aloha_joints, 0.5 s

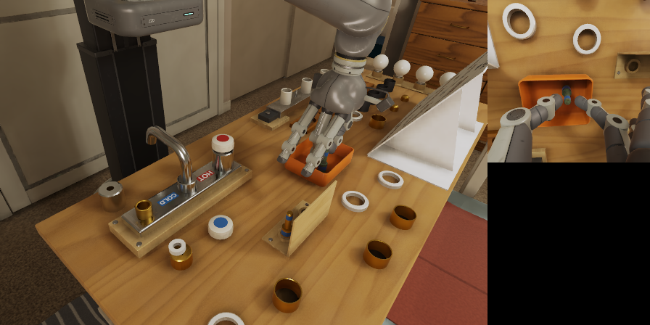R joints 32 75 65 83 -98 85 111, 695 36 69, 0 -7 -100, -2 -100 7, 20, tips 0 -23 176, 30 121 160, 0 21 179, -30 119 162. Torso joints 801. Base. Camera 956 -540 468, -53 61 -60, 73 68 4
[0.566, 1.304, 1.142, 1.441, -1.707, 1.475, 1.936, 0.13, 0.000, -0.023, 0.176, 0.030, 0.121, 0.160, 0.000, 0.021, 0.179, -0.030, 0.119, 0.162, 0.801, 0.000, 0.000, 0.000]

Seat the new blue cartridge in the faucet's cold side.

[0.630, 1.241, 1.166, 1.386, -1.667, 1.551, 1.760, 0.15, 0.000, -0.025, 0.176, 0.030, 0.124, 0.157, 0.000, 0.022, 0.179, -0.030, 0.124, 0.157, 0.801, 0.000, 0.000, 0.000]
